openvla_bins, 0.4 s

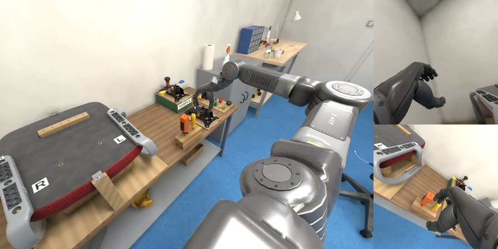R 77 -86 702, -6 80 60, -74 -44 51, 60, tips 15 9 124, 23 84 126, 6 84 126, -10 41 66, -22 39 59. L -524 275 254, -65 -24 72, 37 73 57, 60, tips 15 -9 124, 21 -84 125, 4 -84 125, -13 -85 121, -28 -87 109. Base. Head -48 40. Camera 728, 0 -76 -64

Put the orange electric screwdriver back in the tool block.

done
